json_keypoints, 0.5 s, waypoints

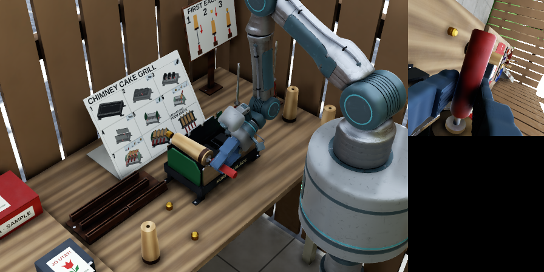R 430 55 165, 31 86 -39, 11 38 92, 21. Base. Camera -3 1202 1325, 29 -70 -65, -92 -38 0
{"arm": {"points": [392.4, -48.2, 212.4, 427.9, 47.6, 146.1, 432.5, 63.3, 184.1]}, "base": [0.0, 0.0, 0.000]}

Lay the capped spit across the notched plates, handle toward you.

{"arm": {"points": [390.4, -41.6, 195.4, 427.8, 51.1, 128.2, 430.9, 60.5, 146.1]}}
